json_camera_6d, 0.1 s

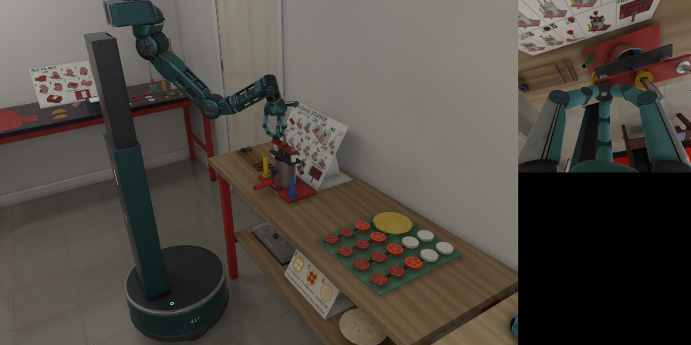R 74 -170 1770, 5 89 46, -32 45 -83, 22, tips 0 -19 152, 17 10 153, -16 9 152. Base. Camera 906, -5 -89 -46
{"arm": {"position": [0.074, -0.170, 1.770], "rotation": [0.947, 0.102, -0.304, -0.317, 0.451, -0.835], "gripper": 0.022, "thumb": [0.000, -0.019, 0.152], "index": [0.017, 0.010, 0.153], "middle": [-0.016, 0.009, 0.152]}, "base": [0.000, 0.000, 0.000]}

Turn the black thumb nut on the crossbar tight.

{"arm": {"position": [0.074, -0.165, 1.773], "rotation": [0.723, 0.285, -0.629, -0.688, 0.365, -0.627], "gripper": 0.022, "thumb": [0.000, -0.019, 0.152], "index": [0.017, 0.010, 0.152], "middle": [-0.016, 0.010, 0.153]}, "base": [0.000, 0.000, 0.000]}
